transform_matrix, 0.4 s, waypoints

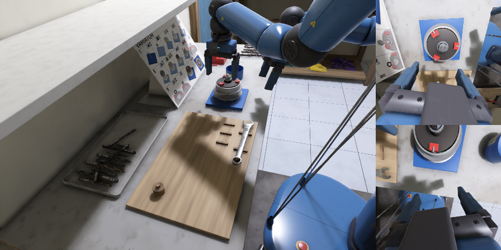R 384 -126 93, 22 13 -97, 51 -86 0, 94. L 521 -21 143, 0 -1 -100, -100 1 0, 94. Base. Camera 164 693 544, 47 -62 -62, -84 -54 -9
right matrix: 0.831 0.511 0.220 0.384 0.493 -0.860 0.133 -0.126 0.257 -0.002 -0.966 0.093; gripper: 0.094
left matrix: -0.012 -1.000 0.002 0.521 -1.000 0.012 -0.009 -0.021 0.009 -0.002 -1.000 0.143; gripper: 0.094
base: 0.000 0.000 0.000

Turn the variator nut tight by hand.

right matrix: 0.831 0.511 0.221 0.384 0.493 -0.860 0.132 -0.126 0.258 -0.001 -0.966 0.093
left matrix: -0.013 -1.000 0.001 0.525 -1.000 0.013 -0.007 0.058 0.007 -0.001 -1.000 0.142
